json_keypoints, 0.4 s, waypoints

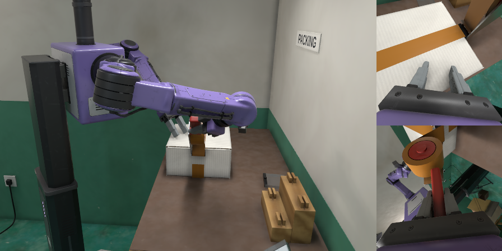R 255 -390 279, -12 88 -46, -39 -47 -79, 26. L 380 -111 148, 18 -62 -76, -96 -28 0, 50. Base. Camera -286 -1157 601, 53 78 -32, 83 -56 1
{"right": {"points": [269.0, -495.4, 333.9, 264.0, -379.0, 297.0, 246.1, -400.6, 260.3]}, "left": {"points": [358.6, -36.7, 239.1, 346.8, -121.1, 147.7, 413.8, -101.7, 147.8]}, "base": [0.0, 0.0, 0.000]}

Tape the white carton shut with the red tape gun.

{"right": {"points": [270.6, -493.1, 301.3, 264.3, -378.1, 262.8, 250.7, -394.4, 233.4]}, "left": {"points": [358.3, -36.6, 235.7, 345.9, -120.3, 143.7, 413.1, -101.1, 143.7]}}
